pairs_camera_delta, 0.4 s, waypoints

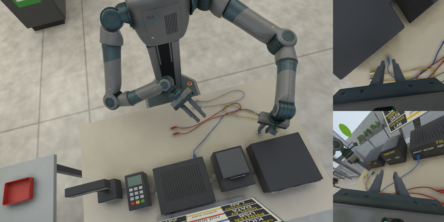R 183 35 1072, 71 69 9, -63 58 52, 36. L 526 102 1087, 10 41 91, -95 -23 21, 26. Base. Camera 2010, -10 -40 -91

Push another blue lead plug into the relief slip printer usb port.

R: position x=+0 y=+0 z=+0 | L: position x=+1 y=+39 z=+46 rotation rx=+0.0 ry=-0.2 rz=-1.0 grip=-4 | base forward=+0 left=+0 turn_left=+0.0
